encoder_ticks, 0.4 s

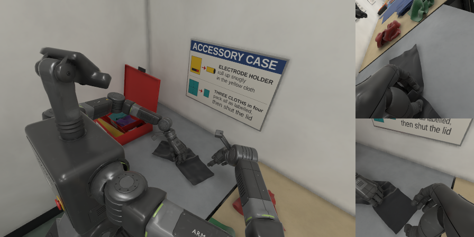R joints 86 79 -81 116 98 -52 41, 428 -252 993, -18 52 -84, 98 12 -14, 40, tips 15 20 124, 21 74 126, 4 74 125, -13 75 122, -28 77 109. L joints 81 24 -99 88 100 -42 -35, 446 -32 816, 0 -2 -100, -1 100 -2, 19, tips 15 -31 124, 21 -65 125, 4 -66 125, -13 -61 122, -27 -63 109. Torso joints 277. Base. Camera -89 -469 1559, 64 53 -55, 67 -74 5
3029,2949,1127,3371,3164,1455,2510,40,15,20,124,21,74,126,4,74,125,-13,75,122,-28,77,109,2964,2320,924,3050,3185,1569,1654,19,15,-31,124,21,-65,125,4,-66,125,-13,-61,122,-27,-63,109,277,0,0,2048

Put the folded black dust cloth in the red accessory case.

3029,2949,1127,3371,3164,1455,2510,40,15,19,124,21,74,126,4,74,125,-13,75,122,-27,76,109,2966,2306,939,3007,3208,1539,1622,36,15,-20,124,21,-74,125,4,-75,125,-13,-75,122,-27,-77,110,278,0,0,2048
